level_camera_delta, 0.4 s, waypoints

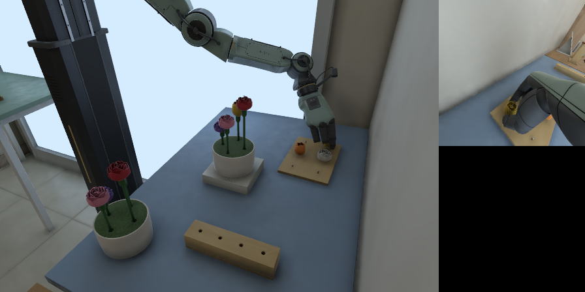R 332 488 776, 34 94 -3, -8 0 -100, 15, tips 19 31 148, 20 78 150, 8 52 86, -13 48 76. Camera 525, -3 53 85, 100 5 0

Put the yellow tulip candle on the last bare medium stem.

R492441495500500500485t501512497i502487497m500500493r500501495
